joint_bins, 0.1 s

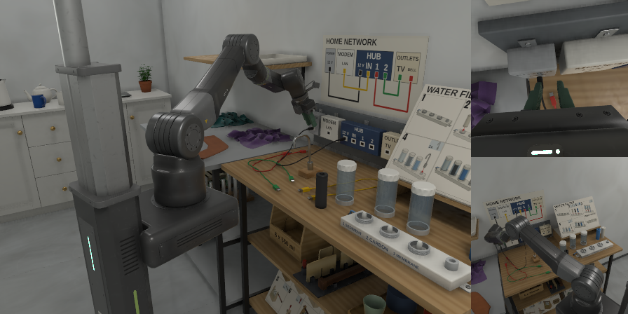R joints -16 70 38 -20 51 45, 865 112 930, 42 -15 -89, -32 -95 0, 28. Torso joints 495. Base. Camera -503 -806 1344, 66 68 -33, 71 -71 -3

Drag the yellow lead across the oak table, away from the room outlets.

132 123 135 129 129 131 64 128 128 128 128
